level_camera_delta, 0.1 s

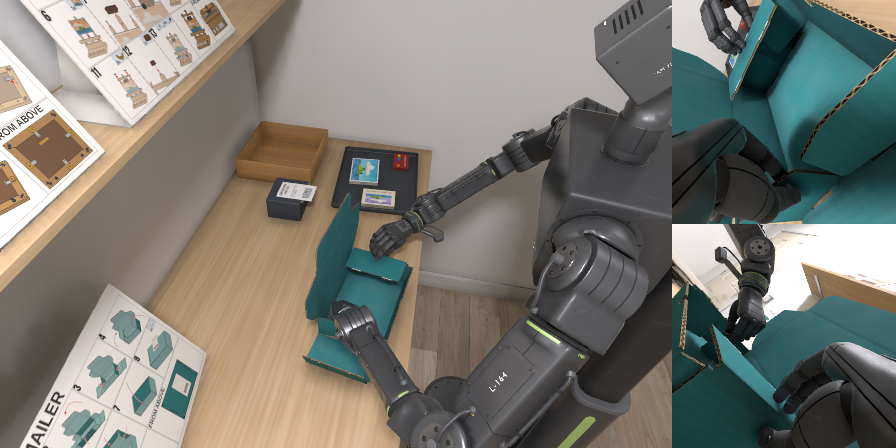R 131 884 810, -59 74 -33, -50 -65 -56, 22, tips 13 23 104, 17 58 105, 3 57 105, -11 56 102, -23 56 92. L 16 912 599, -36 93 7, -19 0 -98, 0, tips 13 -38 103, 14 -48 104, 6 -38 53, -9 -36 47, -18 -35 43. Base. Camera 1763, 1 69 73, 100 -1 0

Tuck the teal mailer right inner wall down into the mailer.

R495504498521499493497t501501500i499499500m500499500r500500500l500499500 L499503499500500500501t508477487i505524487m500500500r500500500l501501501
